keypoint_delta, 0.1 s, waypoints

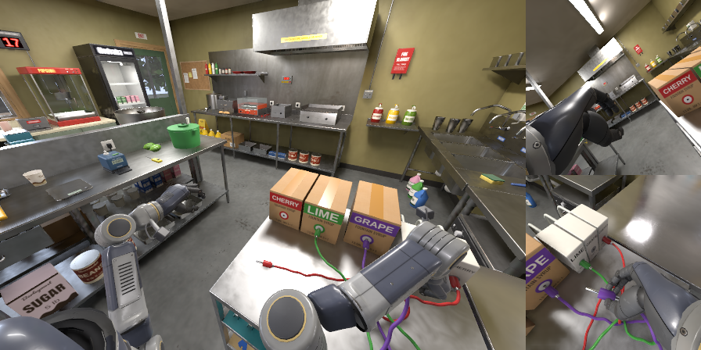R 401 483 298, -14 87 47, 91 30 -29, 13, tips 16 32 123, 25 60 125, 6 60 125, -10 43 55, -22 42 51. L -227 381 489, 34 70 62, -33 71 -62, 29, tips 15 -25 125, 24 -69 126, 7 -69 125, -10 -40 66, -22 -39 59. Base. Camera 639, 0 49 87, 100 0 0

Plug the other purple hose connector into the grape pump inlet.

R548526487514499504489494507t504529487i496484493m499486493r500500500l501499501 L501500500498503497501497503t499500500i500499500r500500500l500500500 B500500500
